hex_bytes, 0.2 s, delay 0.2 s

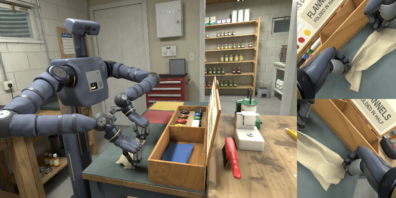R -87 437 672, 3 100 -1, 100 -3 -7, 0, tips 14 42 121, 21 47 125, 4 43 123, -13 47 122, -27 49 110. L -66 423 858, 1 100 -1, -89 1 46, 0, tips 16 -41 125, 21 -53 127, 2 -48 125, -13 -47 122, -28 -49 110. Base. Camera 432, -2 25 97, 100 7 0

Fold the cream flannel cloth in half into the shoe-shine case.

8017FE7B181281A800FFF7FC8177FB7FE7F17F88057F37FC800800800800800800800800800800800800FFF800800800800800800800800800800800800800800800800800800
